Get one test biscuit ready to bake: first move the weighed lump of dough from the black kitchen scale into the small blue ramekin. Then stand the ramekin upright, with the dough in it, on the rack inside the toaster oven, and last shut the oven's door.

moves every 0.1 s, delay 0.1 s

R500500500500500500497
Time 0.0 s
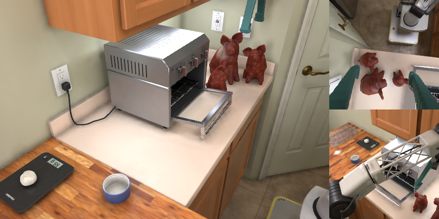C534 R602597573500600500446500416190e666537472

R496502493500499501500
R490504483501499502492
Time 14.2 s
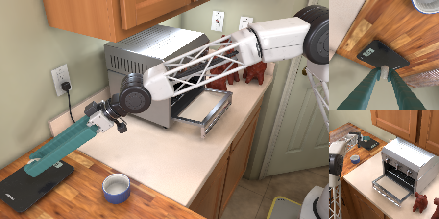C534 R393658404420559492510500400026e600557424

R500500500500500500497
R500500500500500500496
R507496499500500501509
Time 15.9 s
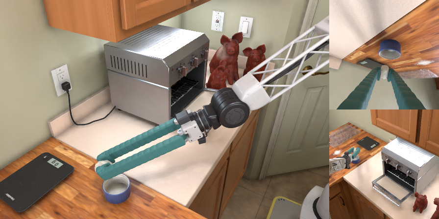C534 R452652396411543486515501401025e651536426

R514502496500499500500
R507503498
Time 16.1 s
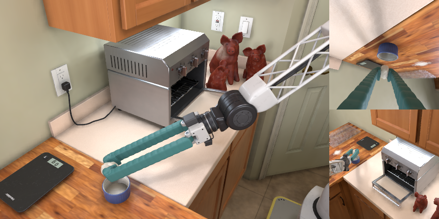C534 R456652395410542486516501401025e655535427

hold
R501500500
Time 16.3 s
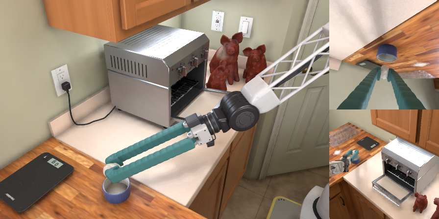C534 R457653394411542486516501401025e656535427

hold
hold
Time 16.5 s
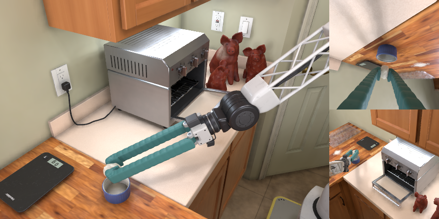C534 R457653394411543486516501401025e656535427

R500504500
R500511500
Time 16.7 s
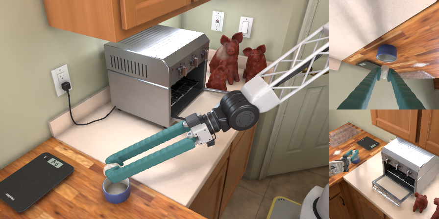C534 R457653394411543486516501401025e656535427

R499516500
R499517500
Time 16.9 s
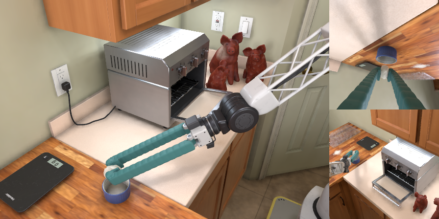C534 R457656394411543486516501401025e655535427

R500516500
R500514500500500501540
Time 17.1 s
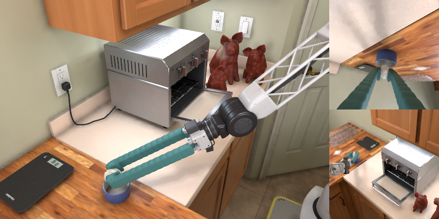C534 R457660394411543486516501401025e652536426

R500509500500500501540
R500504500500500500540
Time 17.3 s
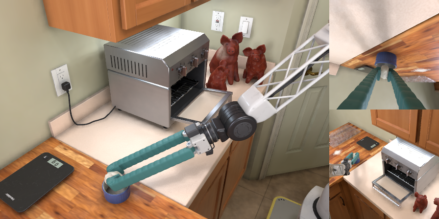C534 R457662394410542486516501401025e650536426

R501500500500500499540
R500500500500500500540
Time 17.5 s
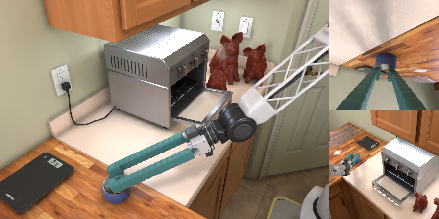C534 R457663394410542486516501401036e649536426

R500500500500500500540
R500500500500500500540
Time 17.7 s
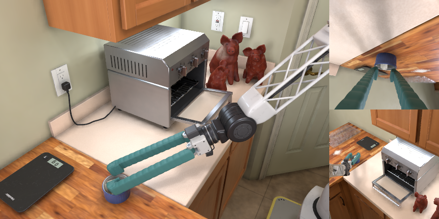C534 R457663394410542486516501401053e649536426

R500499500500500500540
R500500500500500500540
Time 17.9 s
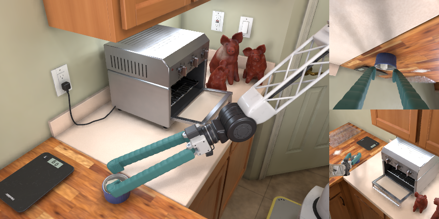C534 R457663394410542486516501401076e649536426

R500500500500500500540
hold
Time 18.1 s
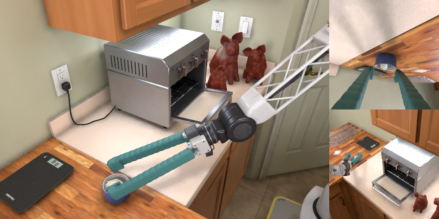C534 R457663394410542486516501401089e649536426

hold
hold
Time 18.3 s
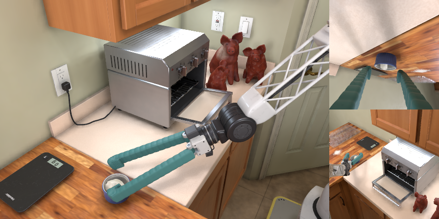C534 R457663394410542486516501401112e649536426

hold
hold
